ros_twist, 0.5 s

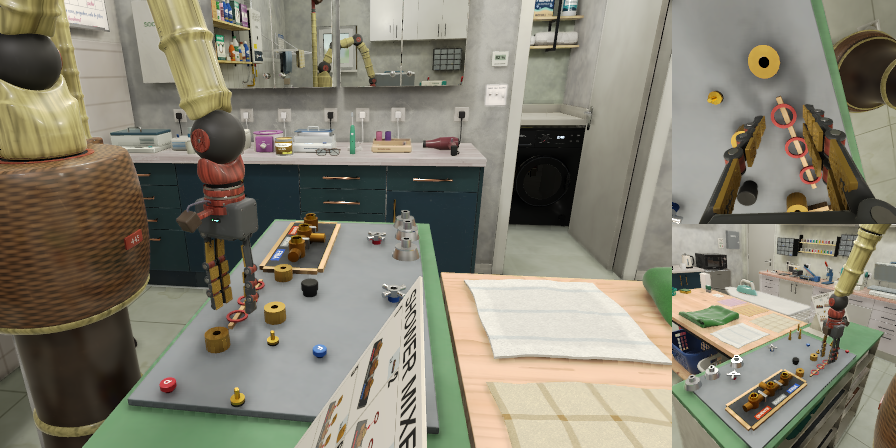R 500 -176 938, 0 -1 -100, -95 31 -1, 50. Base. Camera 778 -817 1307, -14 93 -33, 99 14 -2

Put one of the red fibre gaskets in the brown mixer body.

twist: {linear: {x: 0.002, y: -0.001, z: -0.009}, angular: {x: 0.00, y: 0.00, z: 0.00}}
gripper: {position: 0.050}
cmd_vel: {linear: {x: 0.000, y: 0.000}, angular: {z: 0.000}}
